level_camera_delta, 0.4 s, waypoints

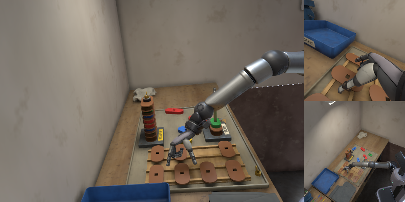R 40 553 758, -3 86 -52, -100 0 5, 56, tips 13 -8 104, 12 86 105, 5 36 62, -8 34 55. Base. Camera 622, -4 38 92, 99 11 0

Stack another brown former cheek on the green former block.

R500522500500500500487t500512501i500493501m500501499r500500500 B500500500
